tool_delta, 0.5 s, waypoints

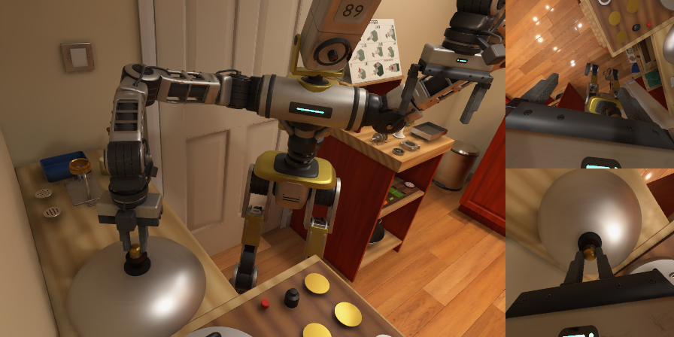R -192 531 513, 0 100 -1, 100 0 3, 23. L 384 226 627, 0 100 0, -99 0 15, 110. Base. Camera 656, 5 53 85, 100 -10 0

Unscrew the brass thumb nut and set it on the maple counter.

R498500507499501365477 L502501500500500500500 B500500500
